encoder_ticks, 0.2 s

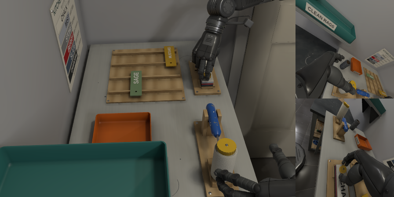R joints -36 56 26 116 80 -59 -36, 297 -401 53, 0 0 -100, 78 62 0, 34, tips 14 22 124, 23 71 125, 6 72 125, -10 40 65, -21 39 59. L joints 29 27 -17 103 69 -60 58, 510 77 233, -6 -94 -33, -98 -1 19, 96, tips 15 12 123, 21 -106 124, 4 -106 125, -13 -107 122, -28 -104 102. Torso joints 396. Base. Camera 809 358 721, -27 -71 -66, -93 38 -3
1643,2690,2349,3367,2963,1379,1637,34,14,22,124,23,71,125,6,72,125,-10,40,65,-21,39,59,2375,2357,1854,3224,2833,1362,2710,96,15,12,123,21,-106,124,4,-106,125,-13,-107,122,-28,-104,102,396,0,0,2048

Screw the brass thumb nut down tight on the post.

1776,2783,2218,3240,3171,1258,1272,34,14,23,124,24,72,125,6,71,125,-10,40,66,-21,39,60,2375,2357,1854,3224,2833,1362,2709,96,15,12,123,21,-106,124,4,-106,125,-13,-107,122,-28,-104,102,396,0,0,2048
